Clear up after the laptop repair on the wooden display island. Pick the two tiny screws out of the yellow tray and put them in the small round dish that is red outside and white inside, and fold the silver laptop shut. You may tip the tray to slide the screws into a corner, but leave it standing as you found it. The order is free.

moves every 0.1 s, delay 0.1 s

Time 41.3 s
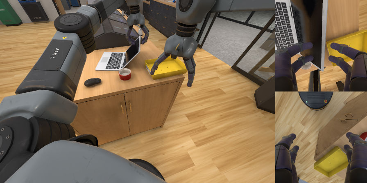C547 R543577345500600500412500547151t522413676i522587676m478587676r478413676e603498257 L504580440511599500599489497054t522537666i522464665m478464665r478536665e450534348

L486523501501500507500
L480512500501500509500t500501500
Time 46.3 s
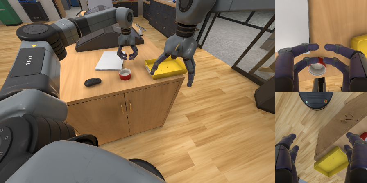C547 R543577345500600500412500547151t522413676i522587676m478587676r478413676e603498258 L487603426499600500600501500015t522517655i522484655m478484655r478516655e420540342

L551499488
L550500487500499500500
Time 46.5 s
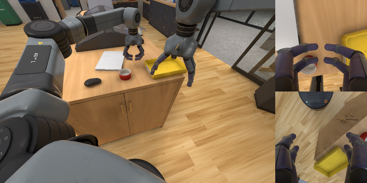C547 R543577345500600500412500547151t522413676i522587676m478587676r478413676e603498257 L499602423499600501600501500016t522517656i522483656m478483656r478517656e426538344

L550500487
L550500487500499499500
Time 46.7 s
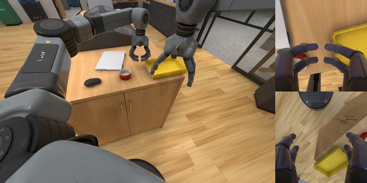C547 R543576345500600500412500547151t522413676i522587676m478587676r478413676e603498257 L510602420499600500600501501016t522517656i522482656m478482656r478517656e432538346

L551500487
L551500487
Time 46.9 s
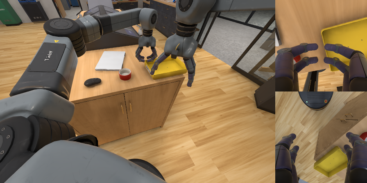C547 R543576345500600500412500547151t522413676i522587676m478587676r478413676e603498257 L521602417500600500600500502016t522517656i522482656m478482656r478517656e439537347

L550501488
L548506488500499500500e538500501
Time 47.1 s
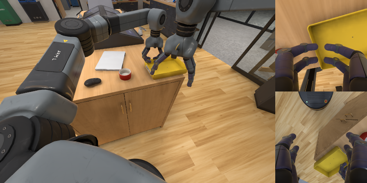C547 R543576345500600500412500547151t522413676i522587676m478587676r478413676e603498257 L532602415500600500600500502016t522517656i522482656m478482656r478517656e447538348

L544511489e535501499
L534514491
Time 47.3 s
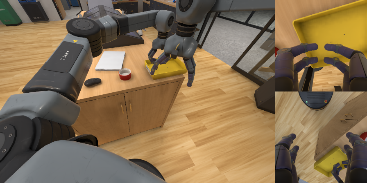C547 R543577345500600500412500547151t522413676i522587676m478587676r478413676e602498257 L542604412499600500600501503016t522517656i522482656m478482656r478517656e456538348

L522514494
L511508497
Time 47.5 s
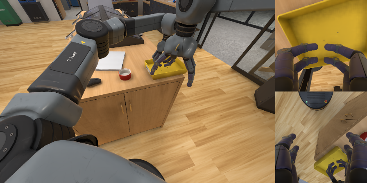C547 R543577345500600500412500547151t522413676i522587676m478587676r478413676e602498258 L549608410499600500600501503016t522517656i522482656m478482656r478517656e463539348

hold
hold
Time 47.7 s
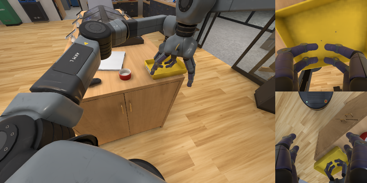C547 R543577345500600500412500547151t522413676i522587676m478587676r478413676e602498257 L551609410499600500600501503016t522517656i522482656m478482656r478517656e465540348

hold
L500512500
